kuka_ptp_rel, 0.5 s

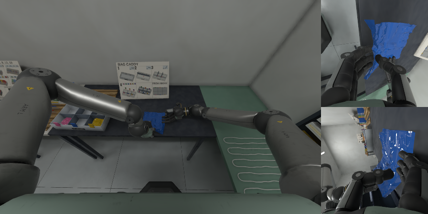R joints 67 35 -111 71 11 48 -115, 585 -12 833, 1 98 -21, 0 -21 -98, 19, tips 0 27 111, 23 64 147, 0 64 147, -23 64 147. L joints 94 25 -121 123 -55 -40 -4, 474 65 815, 45 -15 -88, 89 -3 46, 0, tips 0 10 145, 23 -11 147, 0 -8 146, -23 -10 147. Torso joints 706. Base. Head 0 49. Camera 133 -1 1430, 66 0 -75, 0 -100 0

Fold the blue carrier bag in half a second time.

R: GRIP(20.6)
L: PTP_REL {A1 3.95, A2 0.39, A3 5.70, A4 -11.85, A5 -3.67, A6 27.74, A7 -7.21}
L: GRIP(0.1)
